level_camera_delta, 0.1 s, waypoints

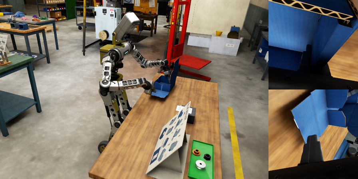R 209 790 1474, 55 63 54, 26 -75 61, 0. L 412 857 1823, 37 89 -27, 40 11 91, 9. Base. Camera 887, 2 47 88, 100 -4 0

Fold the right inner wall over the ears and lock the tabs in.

R500540480 L500500500499500500492 B500500500
